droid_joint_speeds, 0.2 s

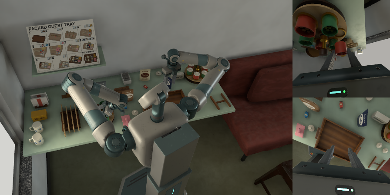R joints 94 73 -72 135 -74 104 -115, 399 -362 241, 1 0 -100, 0 -100 0, 58. L joints 108 9 -126 131 75 -104 -8, 509 182 135, 48 61 -64, -79 62 0, 48. Torso joints 654. Base. Camera -576 509 1558, 54 -38 -75, -54 -84 4

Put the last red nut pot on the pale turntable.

[0.00, 0.01, 0.00, 0.00, 0.00, 0.00, 0.00, 0.55, -0.08, -0.05, -0.08, -0.02, -0.05, 0.01, 0.08, 0.69, 0.000, 0.000, 0.000, 0.00]
